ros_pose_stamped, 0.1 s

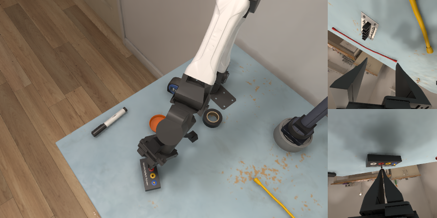R 407 -187 44, 72 4 -69, -6 100 0, 4. L 297 307 90, 69 -8 -72, -21 93 -31, 75. Camera 521 -22 702, -33 -38 -86, -78 62 3
right_pose: {position: {x: 0.4069, y: -0.1875, z: 0.0439}, orientation: {x: -0.028, y: 0.919, z: 0.010, w: 0.393}}
right_gripper: {position: 0.0042}
left_pose: {position: {x: 0.2975, y: 0.3069, z: 0.0902}, orientation: {x: -0.160, y: 0.913, z: -0.108, w: 0.360}}
left_gripper: {position: 0.0750}

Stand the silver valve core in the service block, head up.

right_pose: {position: {x: 0.4066, y: -0.1875, z: 0.0419}, orientation: {x: -0.028, y: 0.919, z: 0.010, w: 0.392}}
right_gripper: {position: 0.0026}
left_pose: {position: {x: 0.2974, y: 0.3070, z: 0.0902}, orientation: {x: -0.160, y: 0.913, z: -0.108, w: 0.360}}
